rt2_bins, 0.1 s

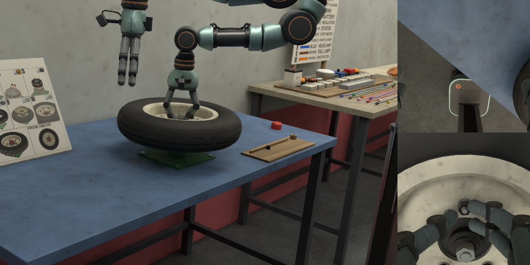R 518 -220 141, 0 0 -100, 100 0 0, 11, tips 0 -15 145, 12 13 146, -12 13 146. L 637 91 315, 0 0 -100, 0 -100 0, 126, tips 0 75 145, 12 -74 147, -12 -74 147. Base. Camera 506 1303 528, -3 -96 -27, -100 1 9

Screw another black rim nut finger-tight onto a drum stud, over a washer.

0 128 128 127 128 128 128 228 128 128 128 128 129 129 128 128 128 128 128 128 128 128 128 0 128 128 128 128 128 128 128 128 128 128 128 128
